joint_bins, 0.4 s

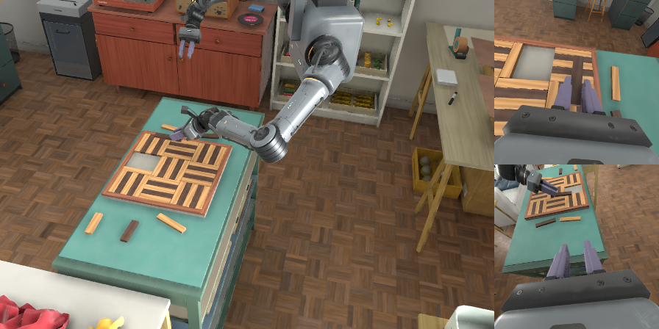R joints 52 80 -62 94 -46 38 -137, 499 -368 217, 30 76 -57, 93 -36 0, 29. L joints 58 41 -93 106 -6 -42 -98, 565 62 98, 72 -36 -59, -45 -89 0, 22. Torso joints 466. Base. Camera 533 1510 1234, -13 -73 -67, -99 15 4

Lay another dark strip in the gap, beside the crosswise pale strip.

128 128 128 128 128 128 128 80 132 139 136 95 116 164 133 44 128 128 128 128
